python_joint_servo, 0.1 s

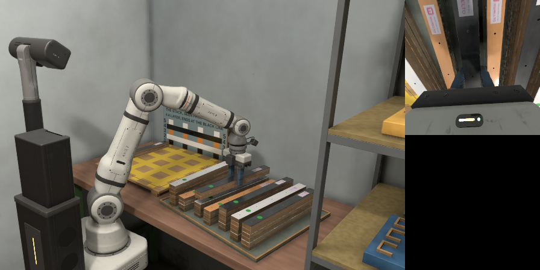R joints 35 17 100 0 64 -21, 470 -283 98, -1 0 -100, -24 -97 0, 34. Torso joints 313. Base. Camera -692 -918 694, 79 54 -30, 57 -82 2
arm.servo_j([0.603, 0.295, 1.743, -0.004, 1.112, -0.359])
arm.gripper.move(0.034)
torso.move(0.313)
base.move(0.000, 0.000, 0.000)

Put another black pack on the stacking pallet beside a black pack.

arm.servo_j([0.578, 0.262, 1.720, -0.003, 1.167, -0.335])
arm.gripper.move(0.000)
